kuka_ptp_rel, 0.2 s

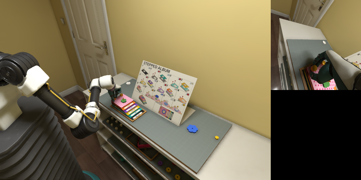R joints -6 31 109 24 -64 12, 426 -369 887, 0 -1 -100, 100 -2 0, 26, tips 15 26 125, 24 67 125, 6 67 125, -10 41 65, -22 39 59. Torso joints 440. Base. Camera -468 -675 1558, 82 14 -56, 11 -99 -8

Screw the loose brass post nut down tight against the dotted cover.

PTP_REL {A1 1.69, A2 6.50, A3 -2.86, A4 19.94, A5 1.15, A6 -22.12}
GRIP(26.0)
SET_ring({ring_x 0.0, ring_y -1.0, ring_z 0.8})
